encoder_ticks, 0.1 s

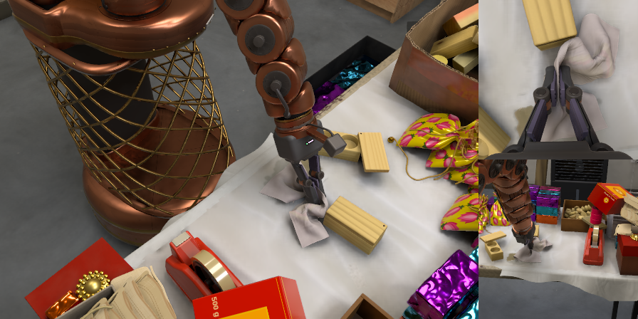R joints 5 15 13 24 -59 5 -139, 691 -187 772, 48 -14 -87, -27 -96 1, 2. Torso joints 498. Camera 864 -621 1413, -39 50 -77, 79 62 0
2110,2214,2198,2319,1378,2102,465,2,498

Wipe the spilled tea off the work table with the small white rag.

2120,2211,2134,2332,1398,2088,568,0,498
